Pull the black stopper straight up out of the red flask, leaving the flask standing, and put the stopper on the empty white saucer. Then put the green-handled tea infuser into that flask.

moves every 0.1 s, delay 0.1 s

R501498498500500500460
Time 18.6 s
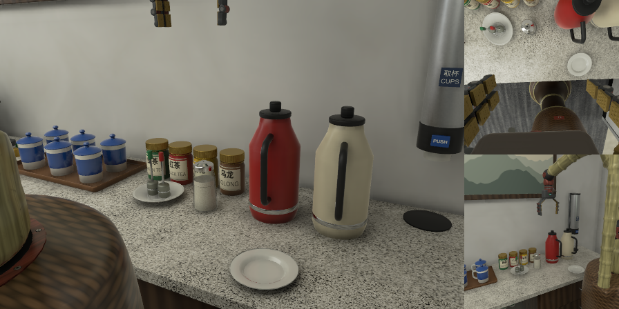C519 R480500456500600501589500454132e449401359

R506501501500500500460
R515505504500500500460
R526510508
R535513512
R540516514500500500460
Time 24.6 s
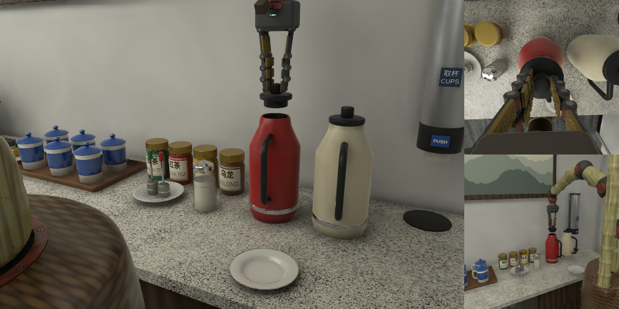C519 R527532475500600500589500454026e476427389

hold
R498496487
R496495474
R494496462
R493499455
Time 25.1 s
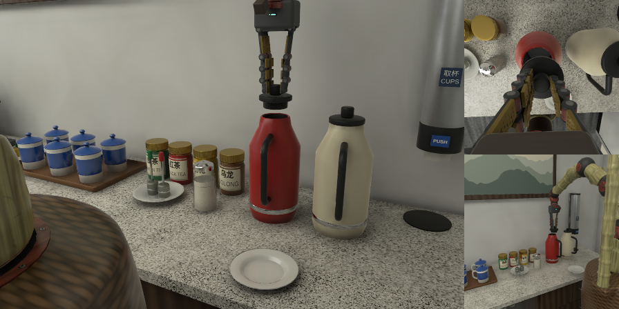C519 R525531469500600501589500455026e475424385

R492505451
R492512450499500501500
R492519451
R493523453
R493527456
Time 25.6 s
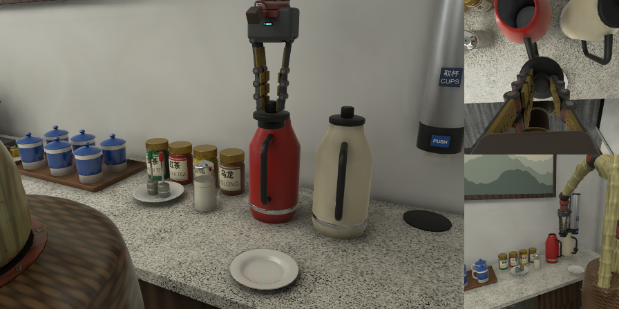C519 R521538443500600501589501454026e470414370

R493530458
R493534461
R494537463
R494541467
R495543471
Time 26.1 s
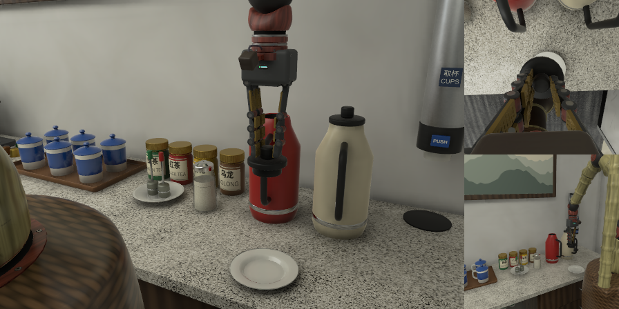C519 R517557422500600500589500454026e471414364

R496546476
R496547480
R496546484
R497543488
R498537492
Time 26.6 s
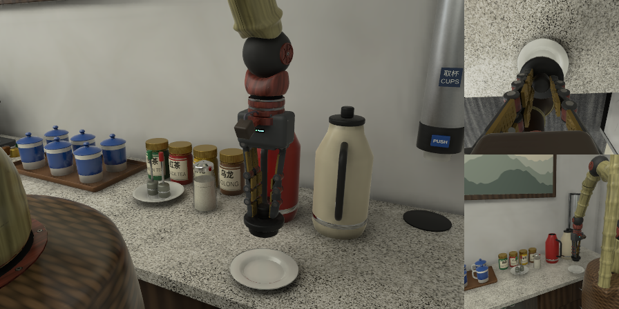C519 R516583412499600500589500454026e478423369

R499531495
R499523498
R499516499
R499507499
hold
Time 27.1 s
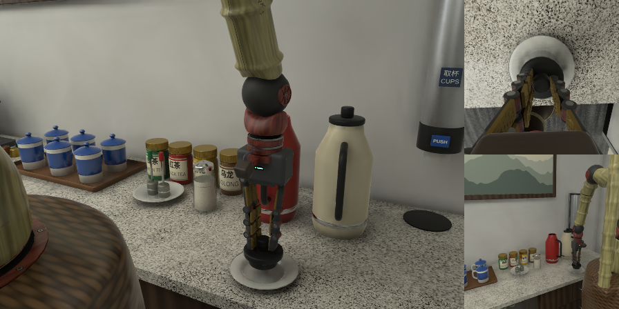C519 R515597410500600500589500454026e484434375

hold
hold
hold
hold
hold
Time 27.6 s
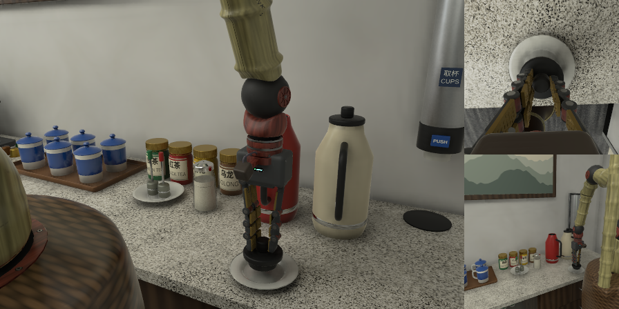C519 R515597410500600500589500454026e485434375

R499498500
hold
hold
hold
R500500499
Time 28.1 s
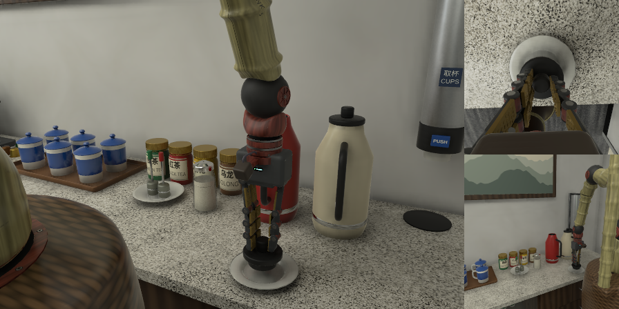C519 R515597410500600500589500454026e485434375

R500502499
R500504499
R501504500
R501504500
R500504499
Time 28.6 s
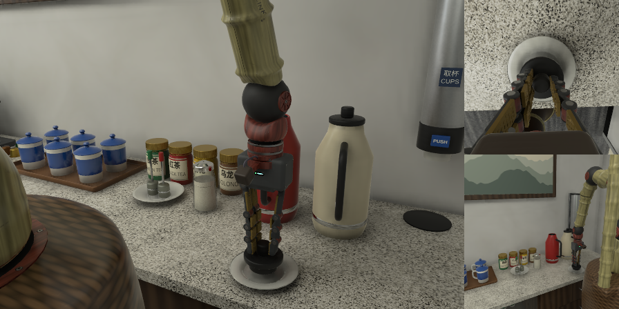C519 R516600410500600500589500454026e486436376

R500504499
R500503499
R499503499
R499504499
R500504500
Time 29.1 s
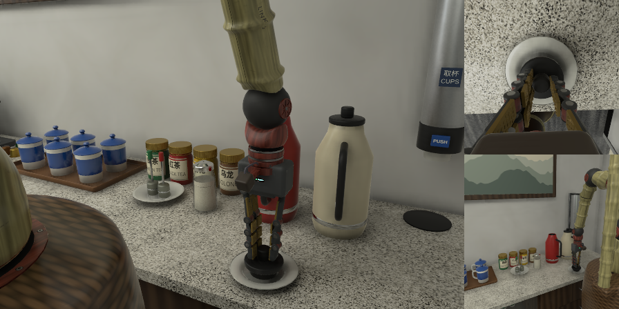C519 R516602410500600500589500454026e487438377

R500498499
hold
hold
hold
hold
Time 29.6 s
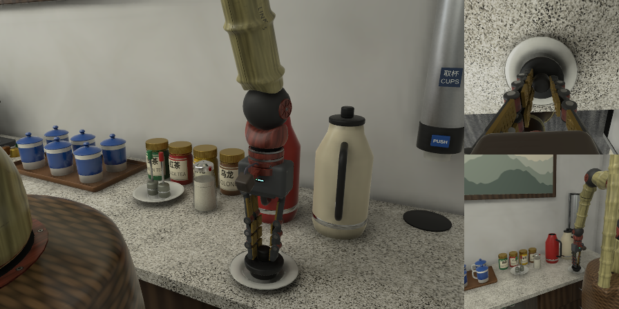C519 R516602410500600500589500454026e487438377

hold
R499498500500500500510
R500499500500500500506
hold
hold
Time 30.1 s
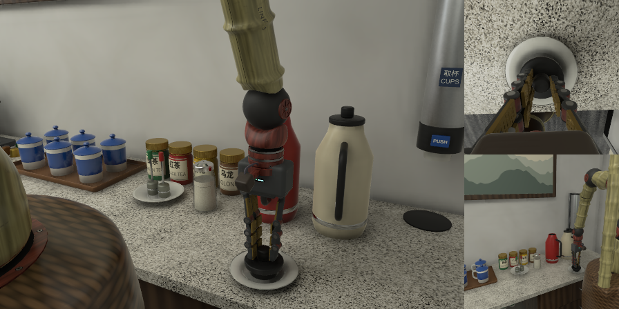C519 R516602410500600500589500454026e487438377

hold
R499498499
R499494499
R499484499
R499472501
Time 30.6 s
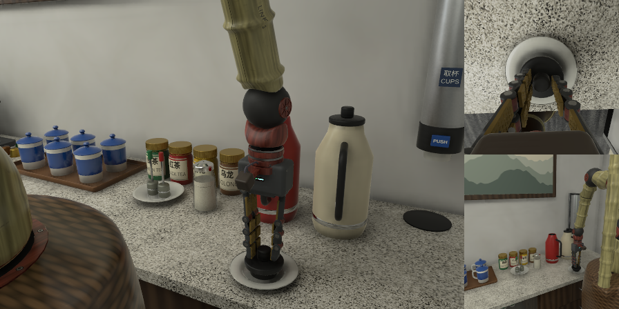C519 R516601410500600500589500454032e487438377

R495461504500498500500
R490456510500495500500
R483457520500492500500
R477461528500491500500
R472467534499490500500
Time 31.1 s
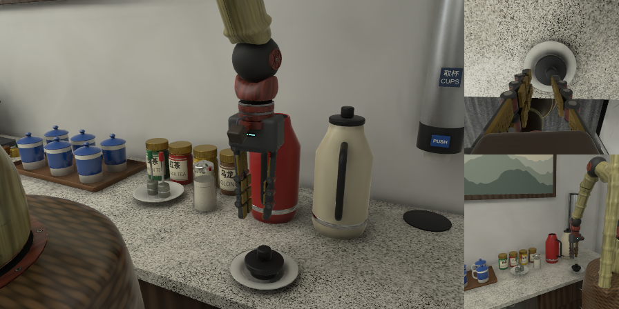C519 R511581417500600501593500462032e477425371

R469473537499489501500
R468478539500489501500
R468482539501490501500
R467484540501490501500
R467487540500489501500
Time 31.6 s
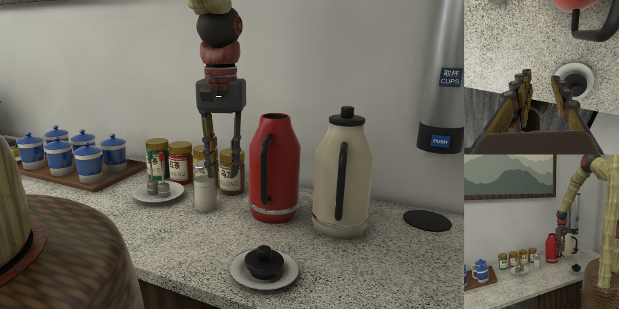C519 R494568438500600500598500480032e465420375

R467489541500489500500
R466491542501490500500
R466492541501490501500
R467494541501490501500
R467496541501489501500
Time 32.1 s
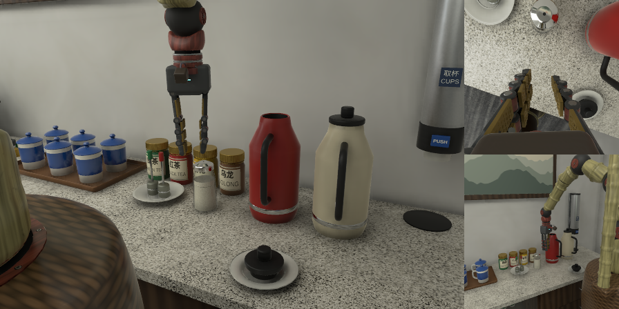C519 R476564461501600499600499500032e455422386

R467496541501489501500
R467497541501490501500
R466499541501490500500
R466501540501490500500
R467502540501490501500
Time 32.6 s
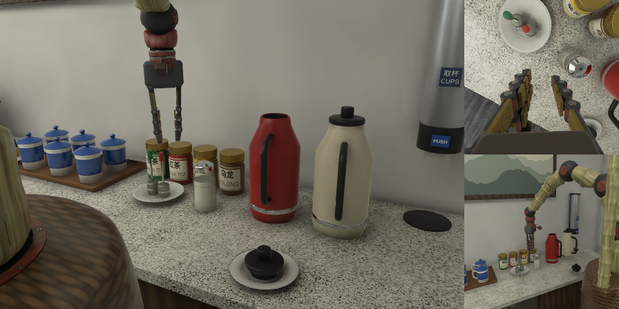C519 R457563484501600499598499520032e447430398

R469504538501492501500
R472506535501494500500
R477507529501497500500
R482508521
R489510512
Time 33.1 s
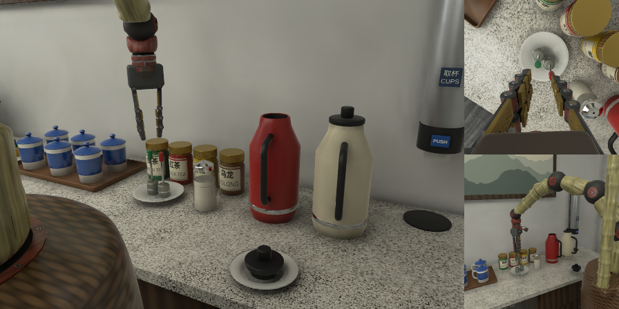C519 R442567504501600499595500530032e440444411

R495510505
hold
R501499500
hold
hold
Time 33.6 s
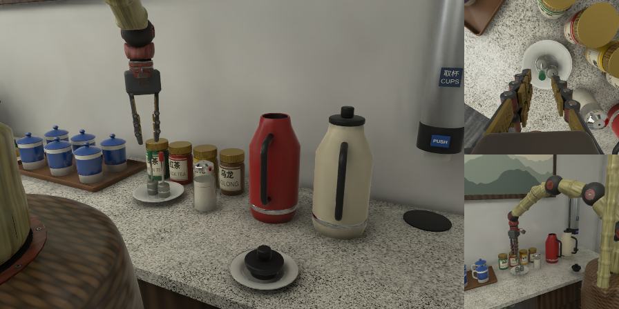C519 R440571506500600500595500530032e438448415

hold
hold
R501498497
hold
hold
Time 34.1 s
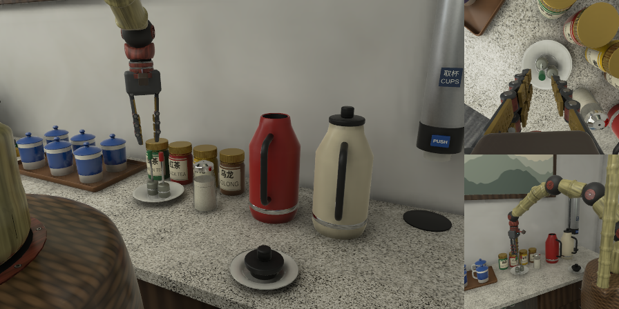C519 R440571506500600500595500530032e438448414

hold
R501506498
R501514497
R501519497
R501517498
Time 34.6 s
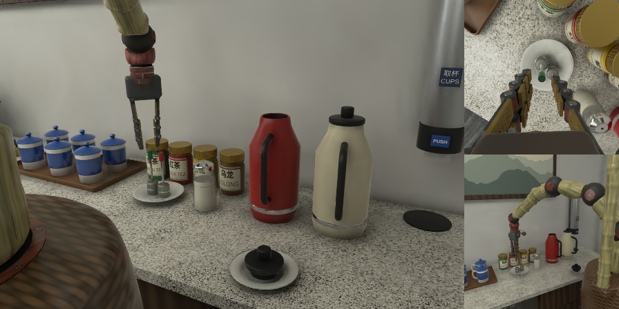C519 R440575506500600500595500530032e438450415

R501513498
R501508498
R500503498
hold
hold
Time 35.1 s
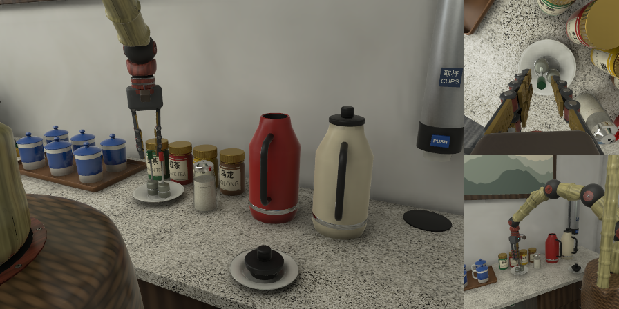C519 R440581506500600500595500530032e438454417

hold
R501498498500500500468
hold
hold
hold
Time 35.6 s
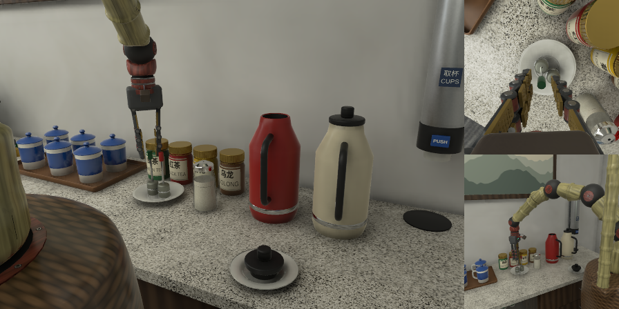C519 R440581506500600500595500530029e438454417

hold
hold
hold
hold
R500494499
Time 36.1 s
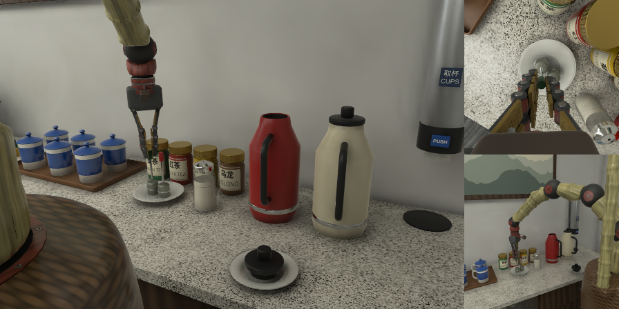C519 R440581506500600500595500530011e438454417

R500486499
R500476498
R501469498
R501461498
R500455498
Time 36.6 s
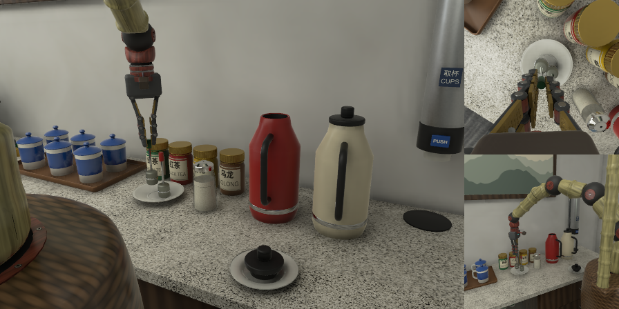C519 R440571506501600500595499530011e438449415

R500449499
R502446498
R508446496
R518449493
R528454489
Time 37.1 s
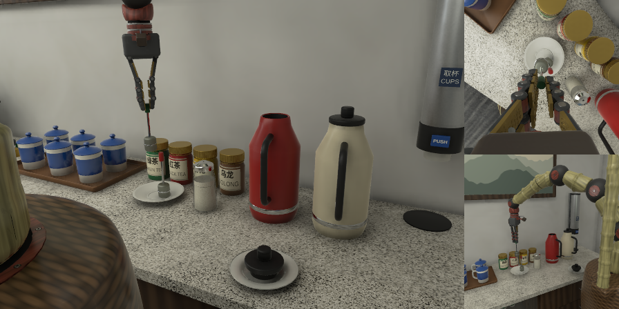C519 R442544505501600500595499530011e439436407

R536461486
R541467485
R543471484
R545475483
R547477482
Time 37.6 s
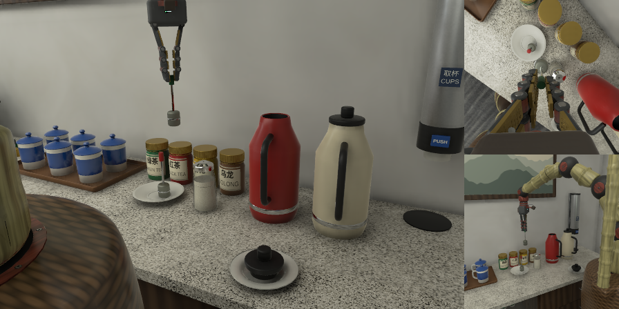C519 R463526498500600500595500530011e447426398

R548480482500500500500
R548481482
R549483481
R549484482
R549486482
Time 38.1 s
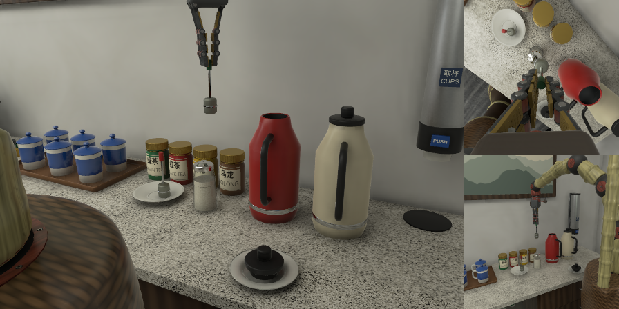C519 R489517488500600500595500530011e457421391

R550488481
R549489481
R546490482
R541492484
R535494487
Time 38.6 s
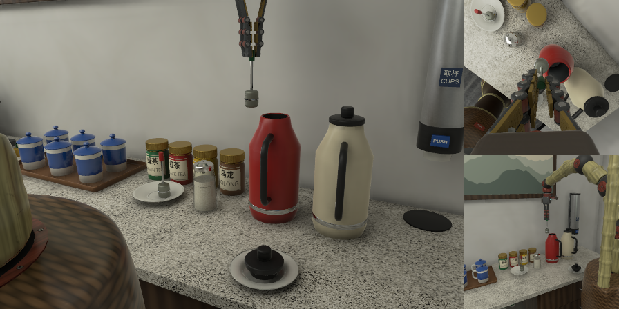C519 R515512479500600500595500530011e468420387

R527496489
R520497491
R512498494
R506498497
R501498498
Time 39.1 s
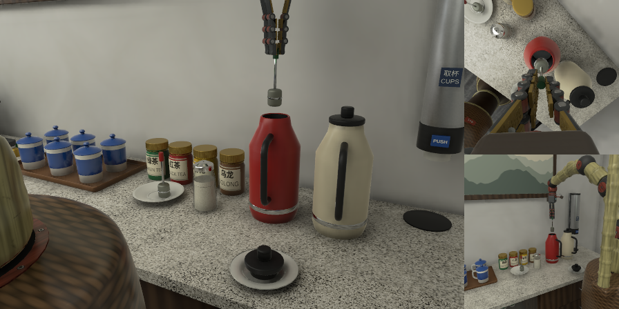C519 R526511475500600500595500530011e474421385

hold
hold
hold
hold
hold
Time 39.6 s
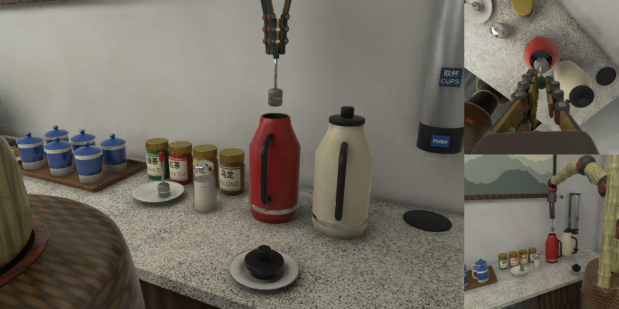C519 R526511475500600500595500530011e474421385

R499499498
hold
hold
hold
R501506499
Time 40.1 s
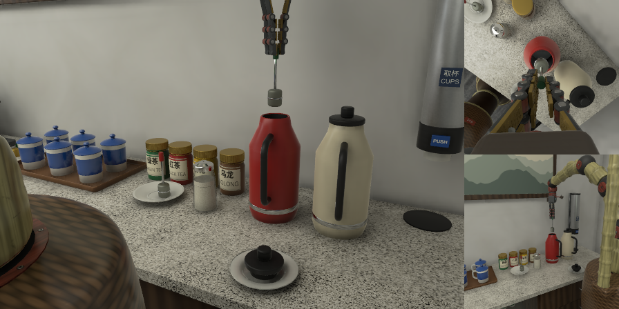C519 R526511475500600500595500530011e474421385

R501515500
R501525499
R501529499
R501533498
R500534498
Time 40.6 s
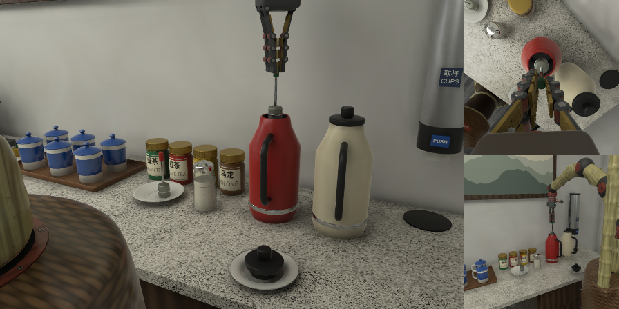C519 R527523476500600500595500530011e475424387

R500533499
R500533499
R501530499
R501526499
R501521498
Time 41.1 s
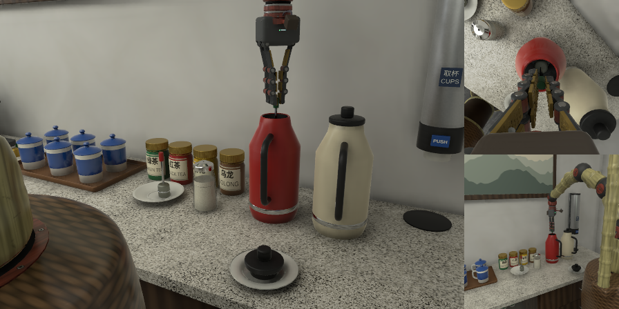C519 R527541476500600500595500530011e478430391

R500517499
R500513499
R500510499
hold
R500500498
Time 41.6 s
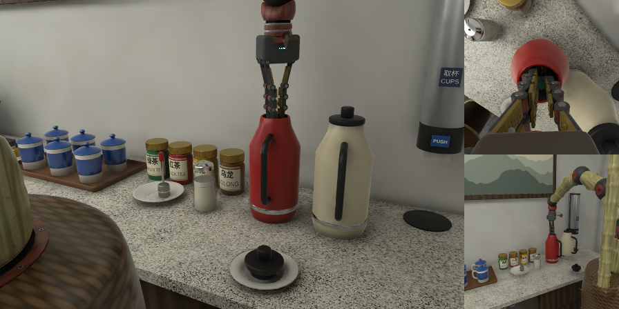C519 R527550476500600500595500530011e479434393

hold
hold
hold
R500501498
R499503498
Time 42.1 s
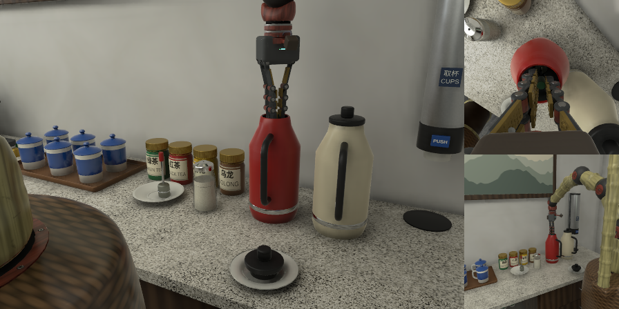C519 R527550476500600500595500530011e479434393

R499504498
R500503499
R500503498
R500503498
R500504498
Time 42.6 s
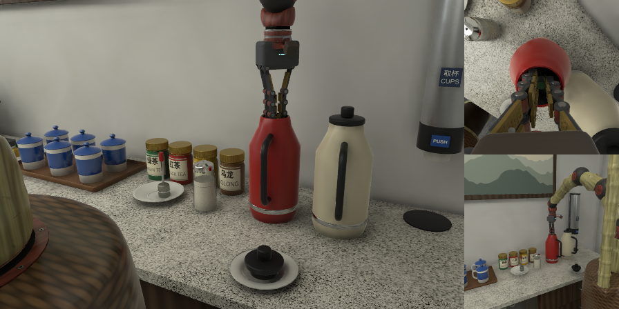C519 R527553476500600500595500530011e479435394

R500504499
R500503499
R500503499
R500503498
R500504498
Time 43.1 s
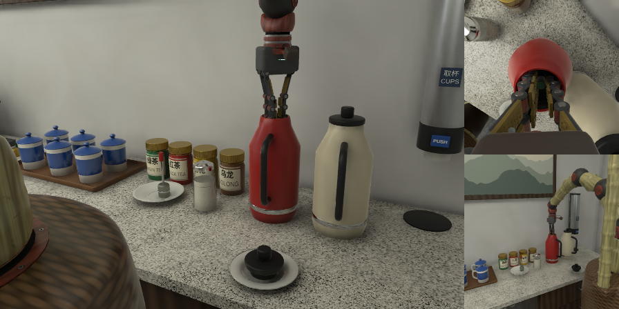C519 R527556476500600500595500530011e480437395

R500504499
R500504499
R500503499
R500504498
R500504498
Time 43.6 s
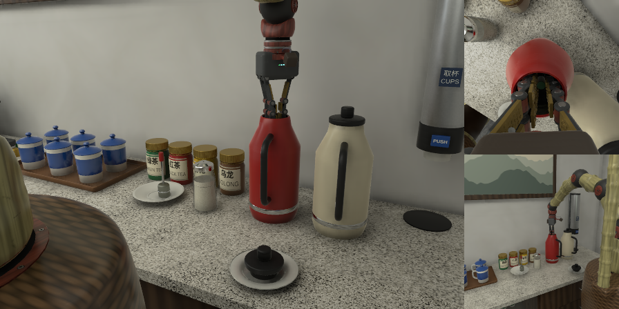C519 R527559476500600500595500530011e480438395

R500504498
R500504499
R500504499
R500503499
R500503498
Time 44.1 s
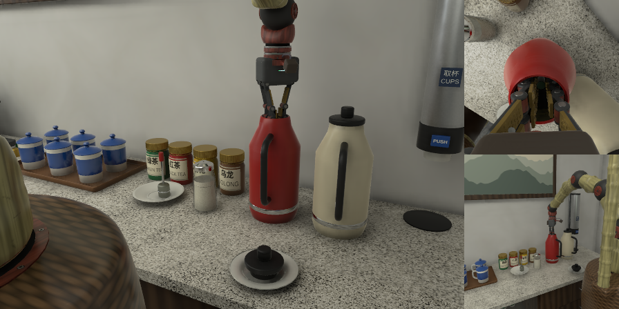C519 R527562476500600500595500530011e481440396

R500503498
R500504498
R500504499
R500504499
R499503499
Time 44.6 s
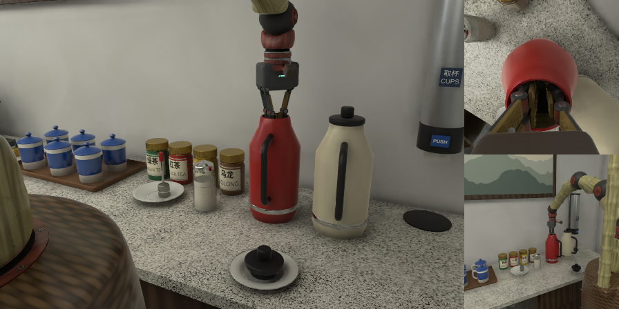C519 R527565476500600500595500530011e481441397

R499503498
hold
hold
hold
hold
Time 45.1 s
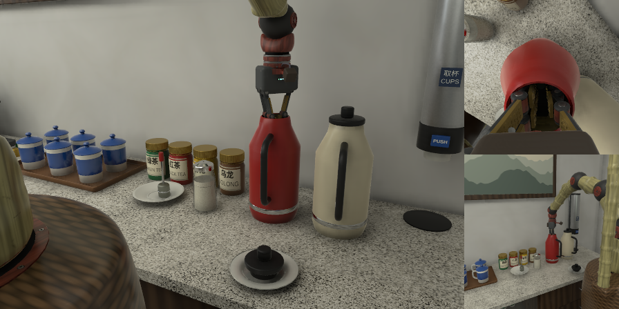C519 R527566476500600500595500530011e481442397

R500499499500500500510
R500499499500500500506
hold
hold
hold
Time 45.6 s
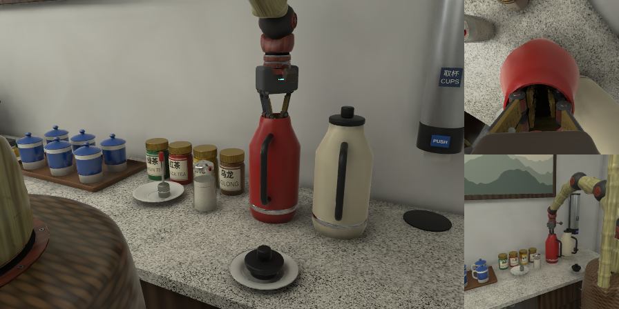C519 R527566476500600500595500530017e481442398

hold
R500495498
R500489498
R500482499
R500477499
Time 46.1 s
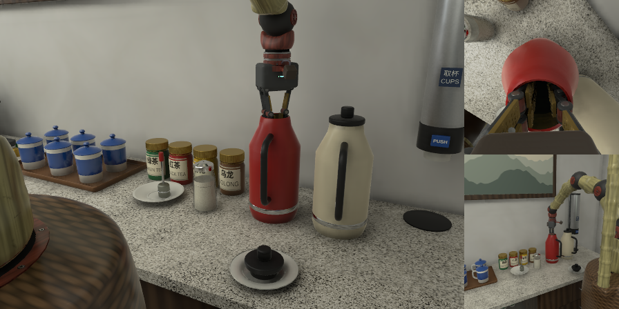C519 R527564476500600500595500530017e481441397

R500472499
R500468498
R500465498
R500462499
R500464499
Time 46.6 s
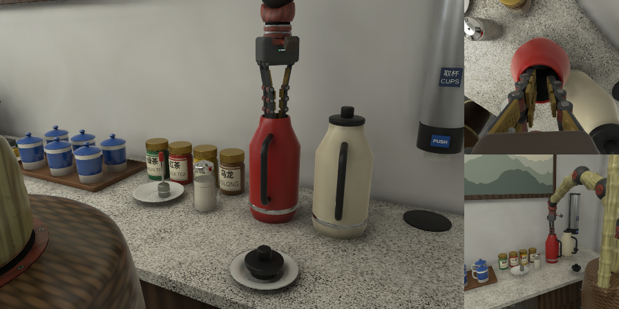C519 R527548476501600500595499530017e479434393

R500469499
R500478499
R500489499
R500497498
hold
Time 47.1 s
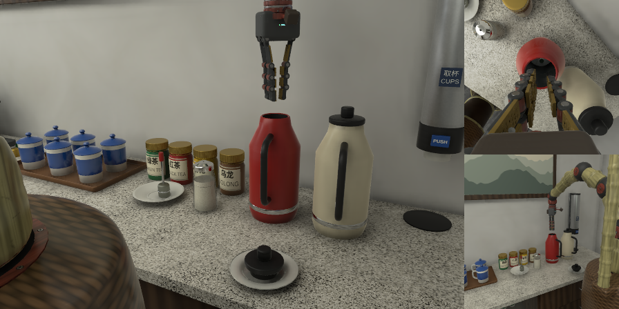C519 R527537476500600500595500530017e477429390

hold
R497490493500500500540
R494480488500500500540
R492471485501500500540
R492470484500500500540
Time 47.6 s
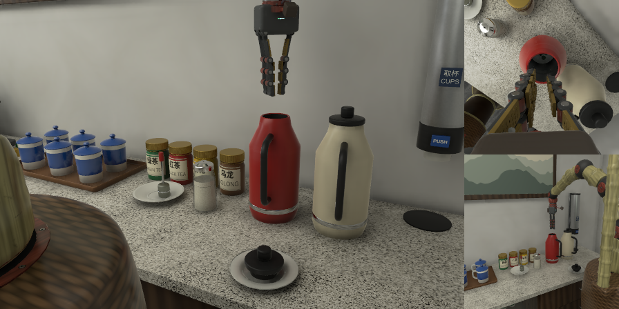C519 R525532473500600500595500530017e476426388

R492470484500500500540
R492471485499500501540
R492472486499500501540
R493475487500500500538
R494479488
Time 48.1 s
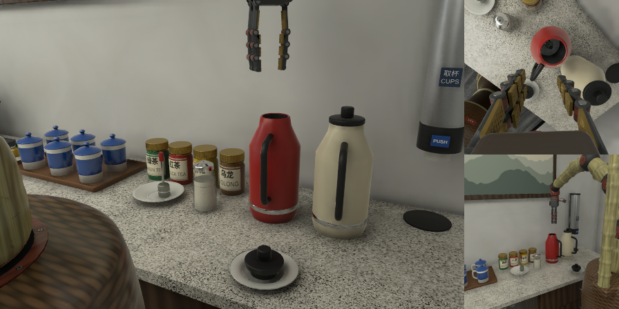C519 R521517466500600500595500530055e471417379

R496484490
R498491495
R500497498
hold
hold
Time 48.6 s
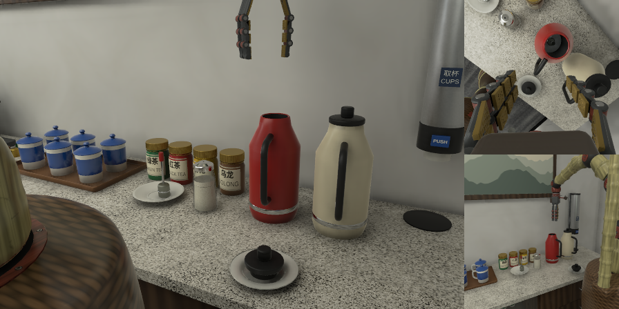C519 R519512463500600500595499530080e468413375

hold
hold
hold
hold
hold
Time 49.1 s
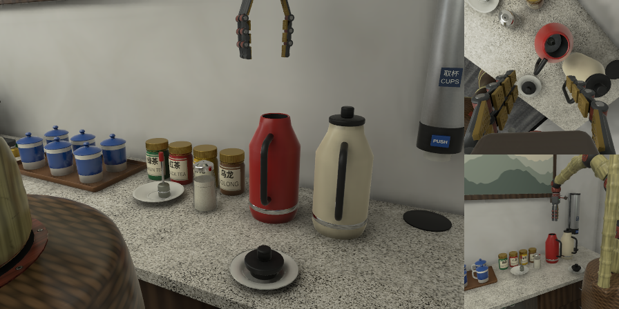C519 R519512463500600500595500530080e468413375

hold
hold
hold
hold
hold
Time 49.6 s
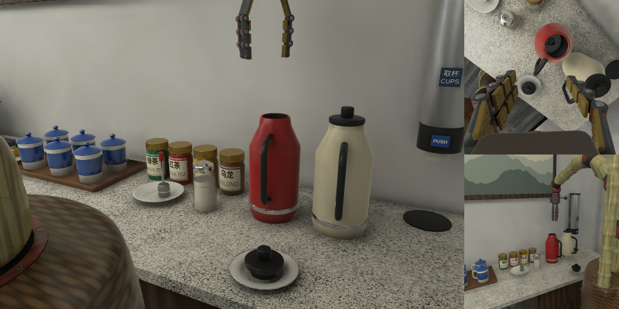C519 R519512463500600500595500530080e468413375

hold
hold
hold
hold
hold
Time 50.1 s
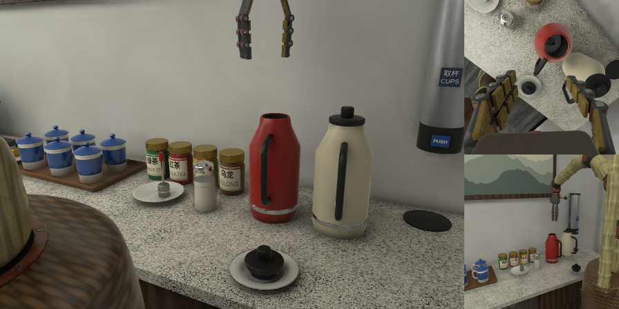C519 R519512463500600500595500530080e468413375

done
